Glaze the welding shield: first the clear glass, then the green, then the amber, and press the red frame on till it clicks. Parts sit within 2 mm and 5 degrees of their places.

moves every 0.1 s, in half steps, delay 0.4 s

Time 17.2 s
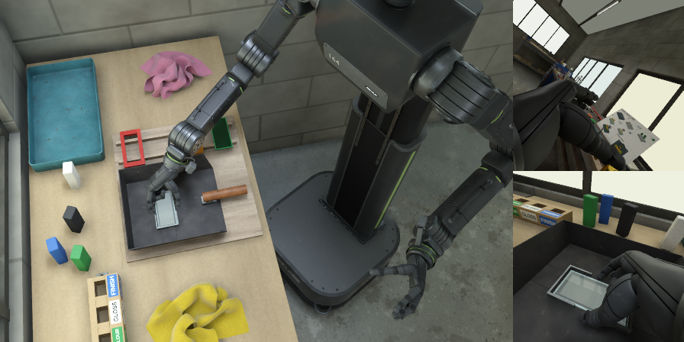C560 R444831409517586451404504474037t512506605i513574605m505537560r491534554l482533548e503777496 L572777336407499464465526590081t513510603i518411604m503411605r489410602l476412586e654761422

Rr500500501
Ri499500500
Ri499499500
R502498501
R502484501
R500466503i500498500
R504438508
R512418521
R529426552
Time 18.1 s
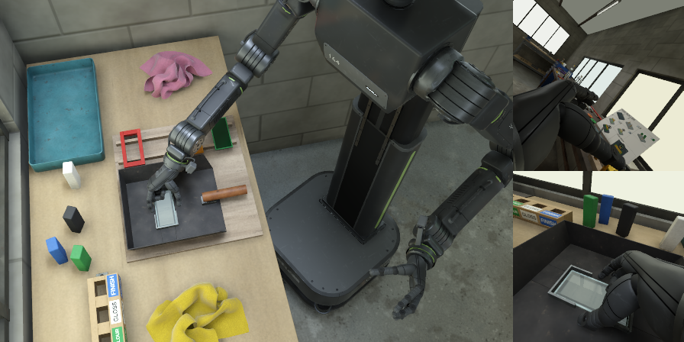C560 R444830409517586451404504474039t512505605i512576605m505537562r492534555l482533550e503777497 L572777336407499464465526590081t513510603i518411604m503411605r489410602l476412586e654761422

R544446581
R559472602497500500500
R563488610
R565496614499500502500
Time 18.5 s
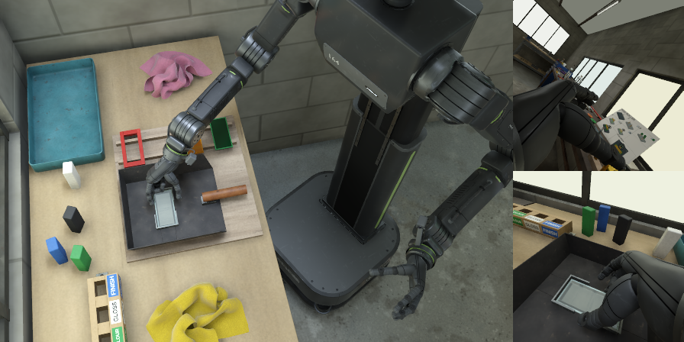C560 R446819412516586451404504474038t512505605i512574605m505537562r492534555l482533550e503777503 L572777336407499464465526590081t513510603i518411604m503411605r489410602l476412586e654761422

R563500612499502502500
R563500612e563452610
R563502612499502502500e564442605
R565500614499500502500e564434601
